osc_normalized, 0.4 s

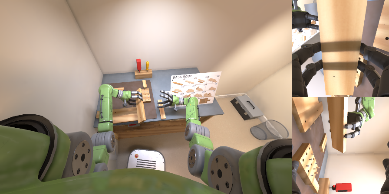R 515 -58 161, 0 100 0, 0 0 100, 126, tips 18 -87 139, 18 86 139, -18 86 139, -18 -87 139. L 499 103 157, 18 -76 -63, -16 61 -78, 56, tips 19 36 146, 18 -36 146, -18 -36 146, -18 36 146. Base. Camera 104 7 811, 55 5 -83, 10 -100 0

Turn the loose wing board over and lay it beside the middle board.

[0.002, 0.006, 0.006, -0.012, -0.013, 0.014, -1.00, 0.000, 0.000, 0.000, 0.000, 0.000, 0.000, 0.000, 0.000, 0.000, 0.000, 0.000, 0.000, 0.181, 0.192, -0.029, 0.376, 0.156, 0.393, 0.35, 0.000, 0.000, 0.000, 0.000, 0.000, 0.000, 0.000, 0.000, 0.000, 0.000, 0.000, 0.000, 0.000, 0.000, 0.000]
